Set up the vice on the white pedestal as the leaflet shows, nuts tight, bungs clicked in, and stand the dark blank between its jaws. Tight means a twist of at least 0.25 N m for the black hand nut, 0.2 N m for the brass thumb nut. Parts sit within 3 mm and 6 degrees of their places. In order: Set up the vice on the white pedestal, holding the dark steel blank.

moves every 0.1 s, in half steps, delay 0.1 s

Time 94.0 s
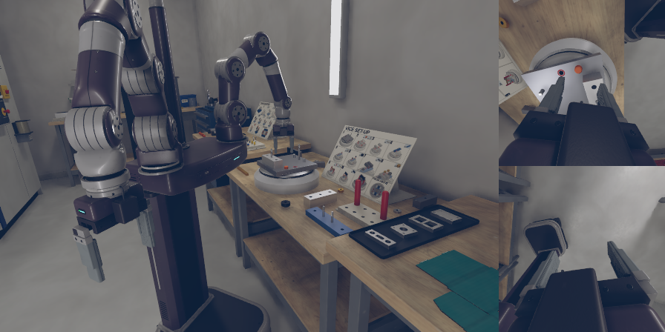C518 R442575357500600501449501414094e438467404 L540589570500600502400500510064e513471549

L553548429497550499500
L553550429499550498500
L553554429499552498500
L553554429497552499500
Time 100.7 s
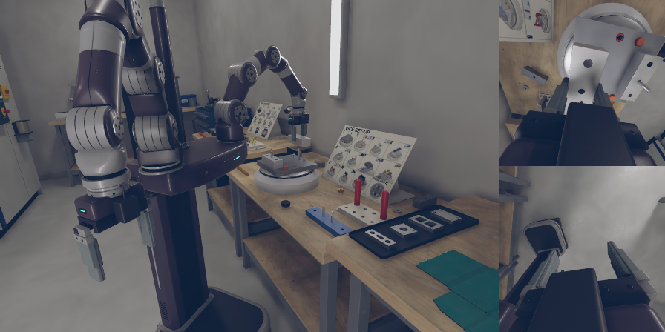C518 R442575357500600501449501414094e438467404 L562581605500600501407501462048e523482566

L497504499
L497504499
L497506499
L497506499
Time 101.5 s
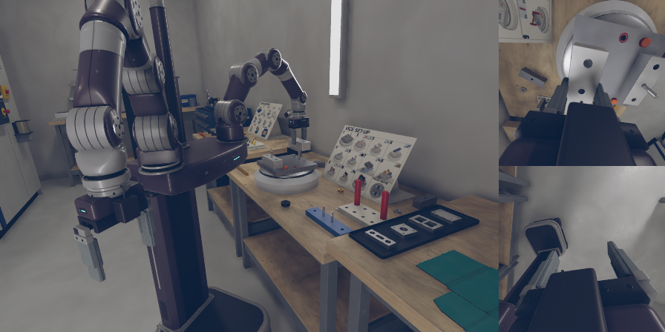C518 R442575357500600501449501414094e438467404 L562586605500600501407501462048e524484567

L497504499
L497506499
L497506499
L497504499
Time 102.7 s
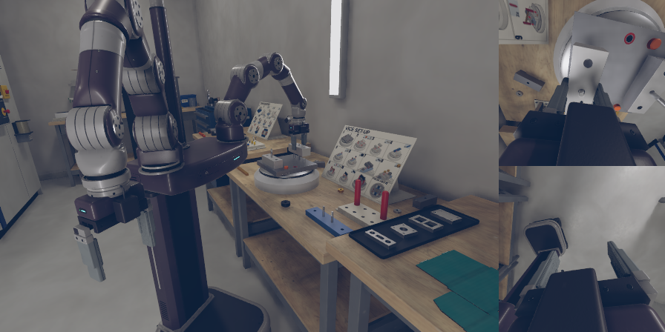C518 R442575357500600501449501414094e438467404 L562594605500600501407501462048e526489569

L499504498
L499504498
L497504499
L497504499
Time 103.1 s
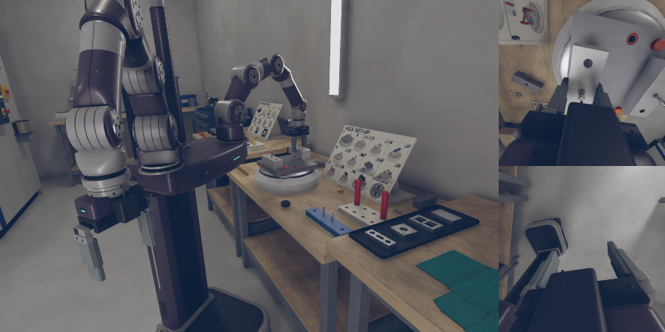C518 R442575357500600501449501414094e438467404 L562596606500600501407501462048e527490570

L497504499
L497504499
L497504499
L499504498
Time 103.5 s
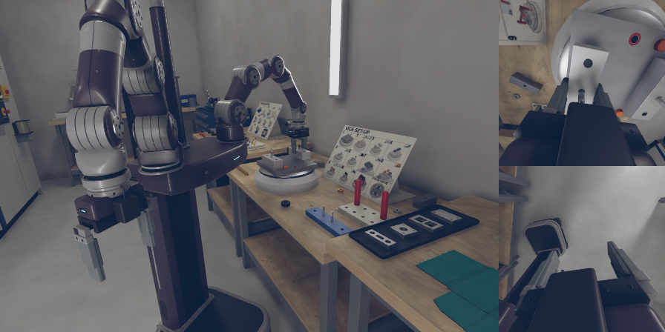C518 R442575357500600501449501414094e438467404 L562599606500600501407500462048e528492571

L499504498
L497504499
L497506499
L497504499
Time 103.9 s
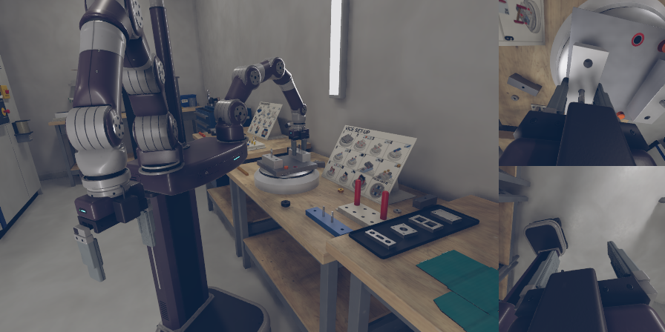C518 R442575357500600501449501414094e438467404 L562601606500600501407501462048e528493571

L497502499
hold
hold
hold
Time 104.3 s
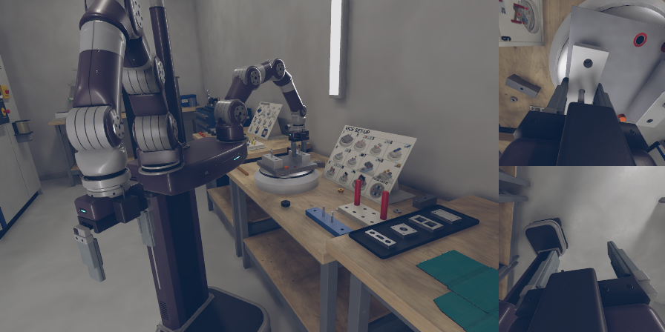C518 R442575357500600501449501414094e438467404 L562603606500600501407501462048e529494572

hold
L499498498500500500510
L499498498500500500509
hold
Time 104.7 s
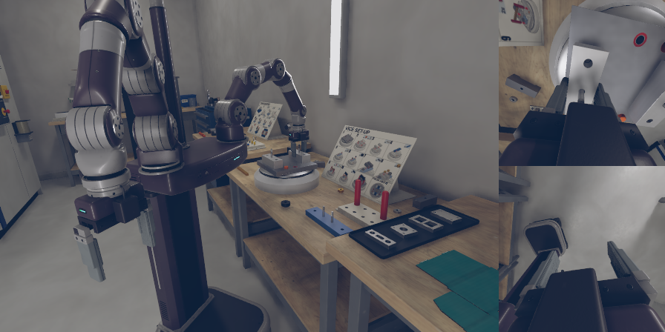C518 R442575357500600501449501414094e438467404 L562602606501600501407501462058e529494572

L498500501
hold
hold
hold
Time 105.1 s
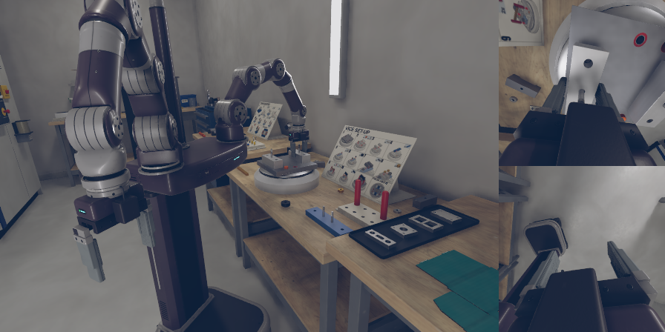C518 R442575357500600501449501414094e438467404 L562603606500600501407501462057e529494572

L499474498
L499448498
L498432494
L498426486500500500517
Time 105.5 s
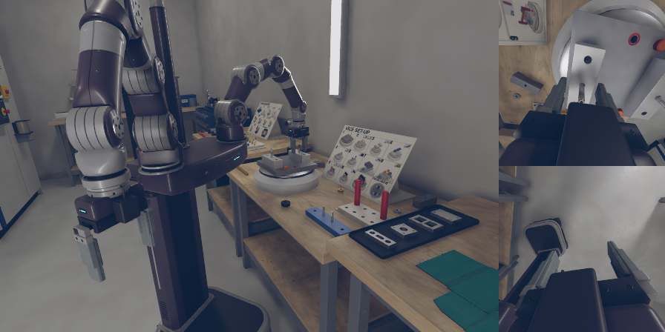C518 R442575357500600501449501414094e438467404 L562596605501600501407501462057e527491570

L501426461
L501432435
L501462413
L503496402
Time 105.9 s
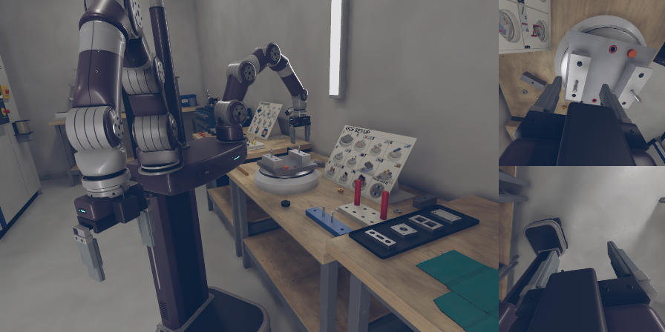C518 R442575357500600501449501414094e438467404 L563581595501600502407502462074e523480562

L503518397
L503528397
L503534397
L502534395
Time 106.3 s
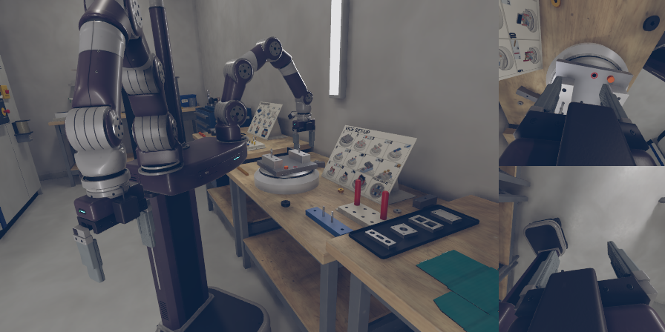C518 R442575357500600501449501414094e438467404 L564585574501600502407501462074e523476551

L502534395
L503532397
L503534397
L501534398
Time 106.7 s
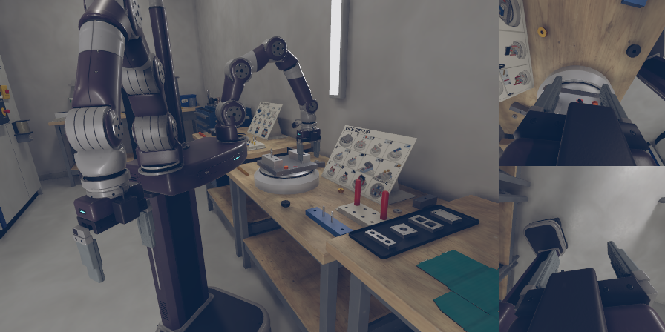C518 R442575357500600501449501414094e438467404 L565593551501600502407501462074e527477541

L500534396
L502534395
L503532397
L503534397
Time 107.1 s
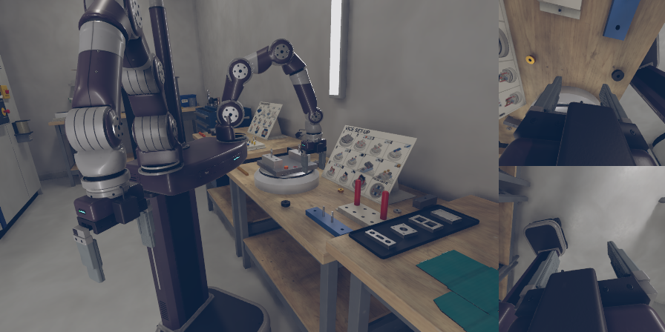C518 R442575357500600501449501414094e438467404 L566600529501600502407501462074e532481529

L504534399
L502534400
L501534398
L503534397
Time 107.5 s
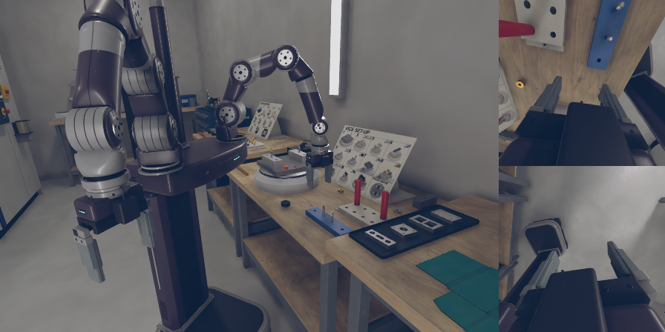C518 R442575357500600501449501414094e438467404 L566607507500600502407501462074e536487515

L504532399
L502532404
L500526422
L501518444
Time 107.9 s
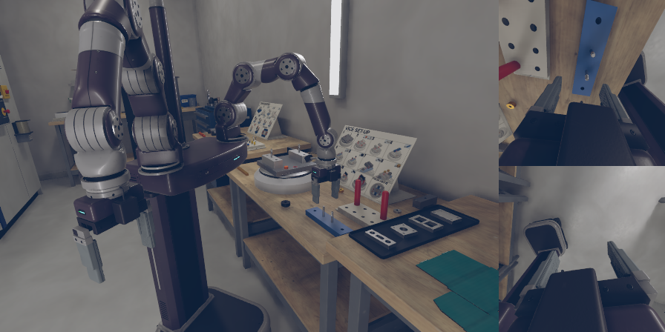C518 R442575357500600501449501414094e438467404 L567614486500600501407501462074e538494501

L500508470
hold
hold
hold
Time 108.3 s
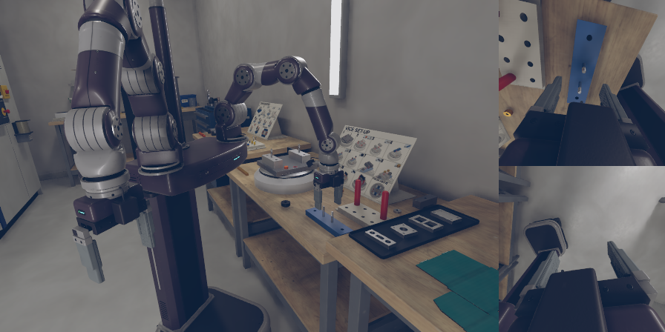C518 R442575357500600501449501414094e438467404 L568616481501600501407501462074e538497496

L499500503
hold
L500500504
L500500504
hold
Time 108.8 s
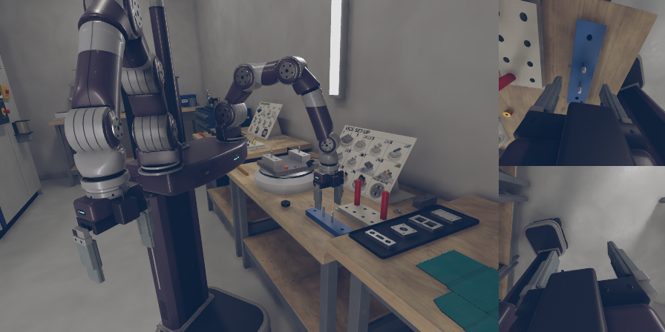C518 R442575357500600501449501414094e438467404 L568616481501600500407501462074e538498496

hold
L498514501
L498532501
L500540500
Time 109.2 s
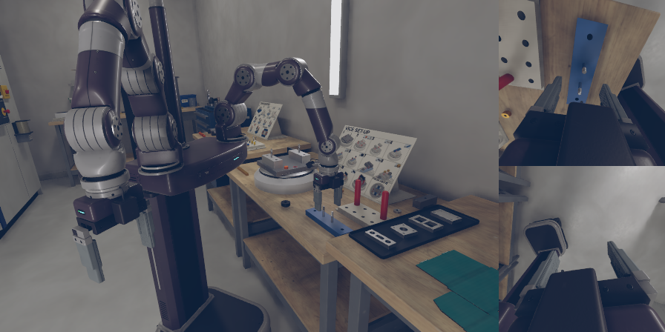C518 R442575357500600501449501414094e438467404 L567618481501600500407501462074e538499496

L501540502
L499538503
L499538503
L498536501
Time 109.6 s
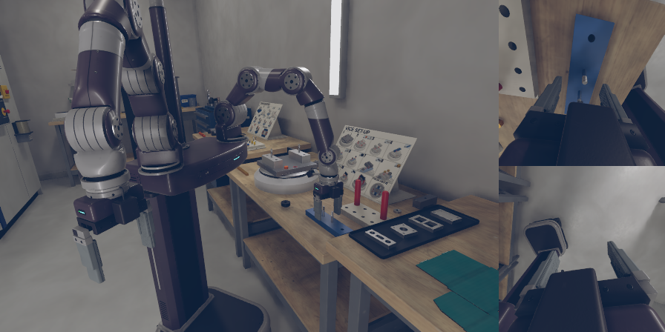C518 R442575357500600501449501414094e438467404 L568627481500600500407501462074e541506494

L501534502
L501522502
L499512503
hold
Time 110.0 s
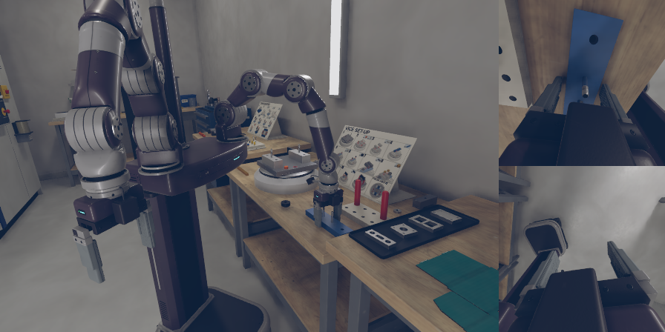C518 R442575357500600501449501414094e438467404 L568634481501600500407501462074e543512493

hold
L498498501500500500460
L498500501500500500460
L501500502500500500460
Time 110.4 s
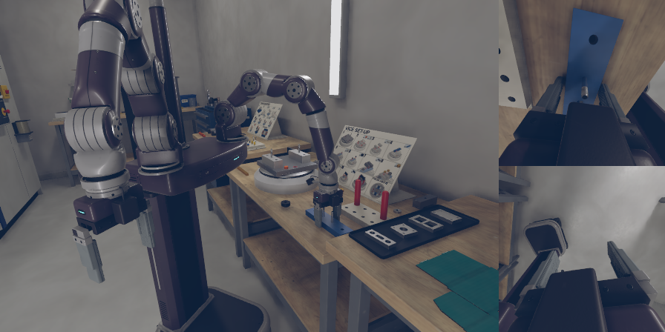C518 R442575357500600501449501414094e438467404 L568634481501600500407501462056e543513493

L499500503500500500490
L499500503500498500490
L499500503500498500490
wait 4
L500474504
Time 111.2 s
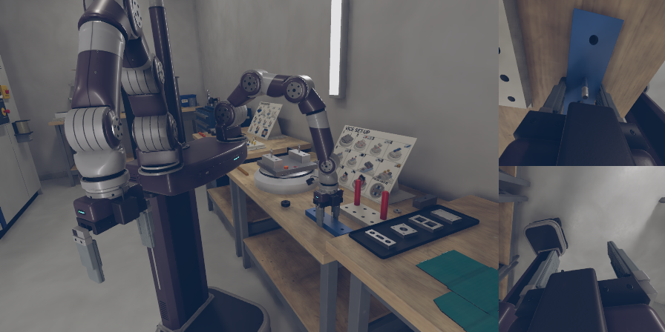C518 R442575357500600501449501414094e438467404 L568634481500600501408501462056e543513493

L497450510
L497434523497492499500
L490432543498484501500
L485438569500474500500
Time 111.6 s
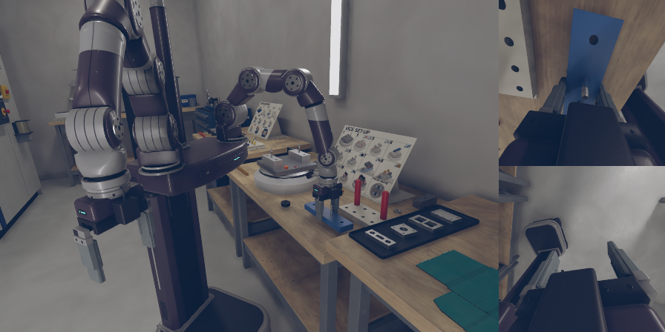C518 R442575357500600501449501414094e438467404 L567626483501600500409501460056e541505496

L482446587500466500500
L479452597501462502500
L479452602503462501500
L479450602502460499500
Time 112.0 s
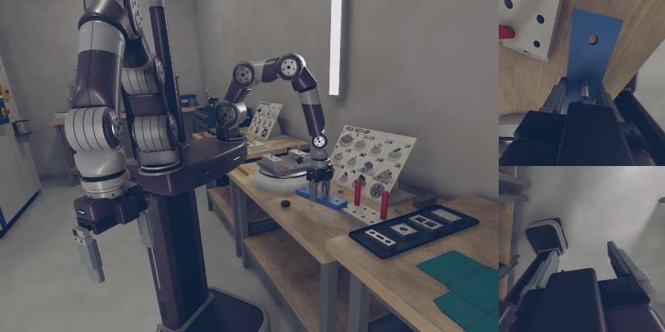C518 R442575357500600501449501414094e438467404 L564615500500600499420500440056e539494508

L478450600500460500500
L476452601501462502500
L479454602503462501500
L479452602503460501500
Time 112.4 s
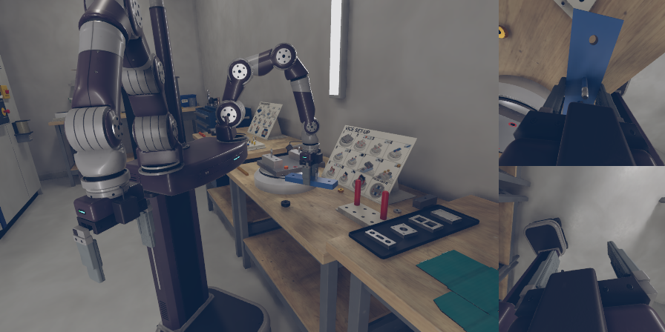C518 R442575357500600501449501414094e438467404 L559606522500600499441500419056e534484523

L479452602500462500500
L479452602500462500500
L479452602502460499500
L476452601503460501500
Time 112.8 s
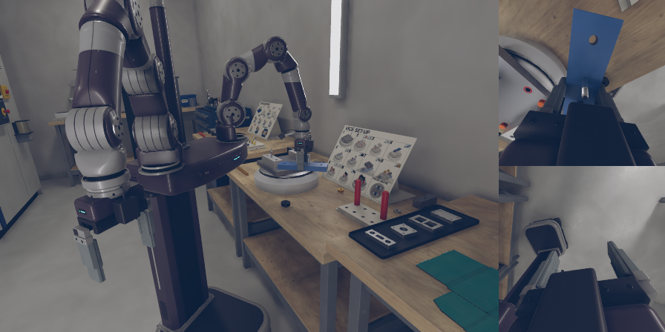C518 R442575357500600501449501414094e438467404 L555597544500600499466499406056e526477537

L479452602503462501500
L480452599502462499500
L481454596502462499500
L480458599502464499500
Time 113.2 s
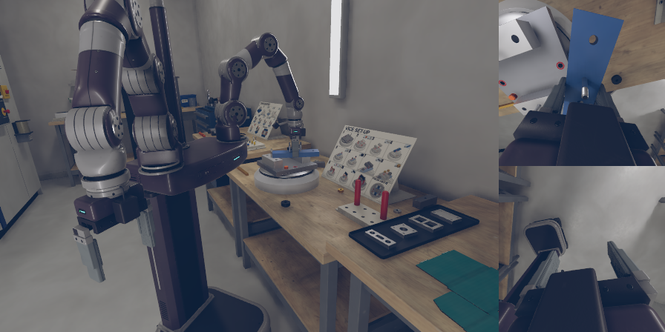C518 R442575357500600501449501414094e438467404 L550588565500600499495499400056e518472547

L481466601501464502500
L481482601501462502500
L481498596502462499500
L484506576502470499500
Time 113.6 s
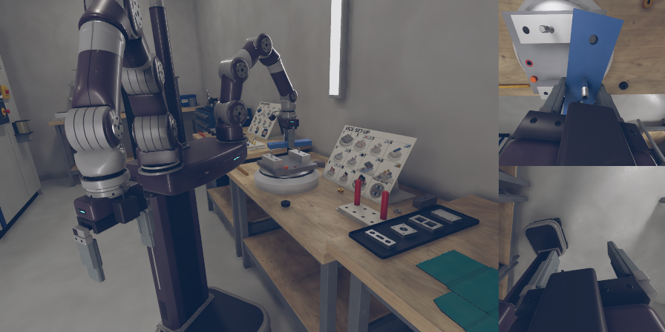C518 R442575357500600501449501414094e438467404 L546582586499600499522499403056e514472556

L490504554502480499500
L494500528
hold
L500492500502500499500
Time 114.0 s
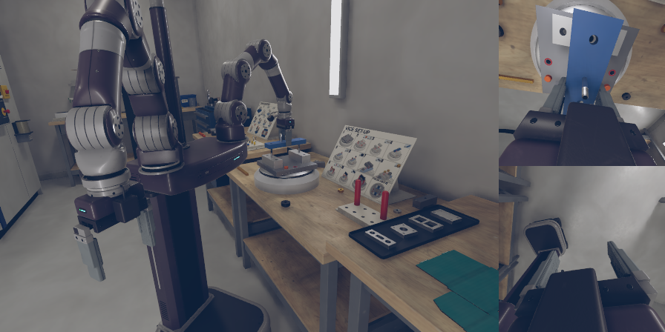C518 R442575357500600501449501414094e438467404 L544585598500600499537499407056e514476563

L499492498
hold
L497496499502500499500
L499498498503498501500
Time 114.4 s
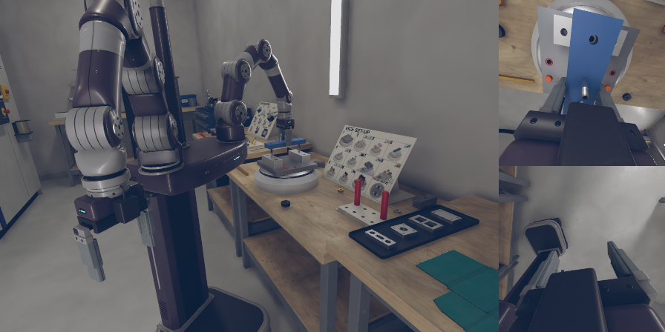C518 R442575357500600501449501414094e438467404 L544584598500600499537500407056e514476563

L499502498503498501500
L499504498
L497506499
L497504499
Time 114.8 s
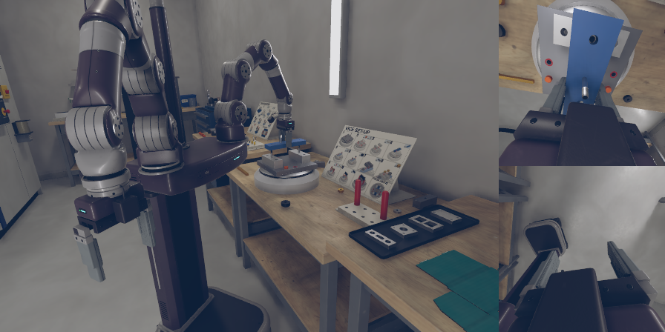C518 R442575357500600501449501414094e438467404 L544586598499600501538501408056e514476563

L500504500
L500504500
L497504499
L497504499
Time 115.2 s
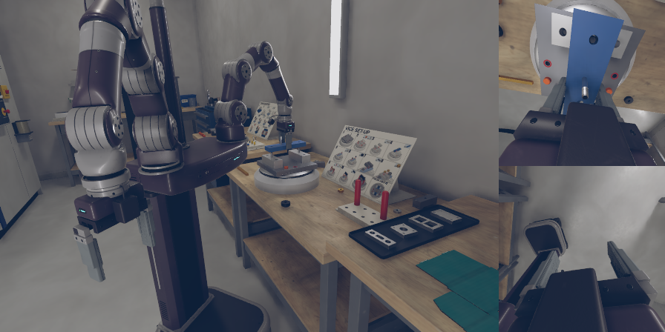C518 R442575357500600501449501414094e438467404 L544589598499600501538501408056e515478564

L497506499
L499506498
L500504500
L498504501
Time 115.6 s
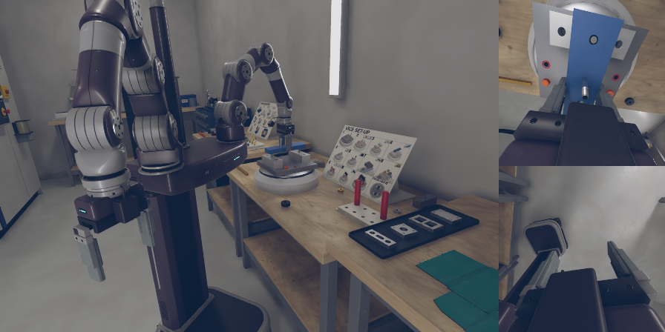C518 R442575357500600501449501414094e438467404 L544591598499600501538501408056e516479565

L497506499
L500494500
L497494499
hold
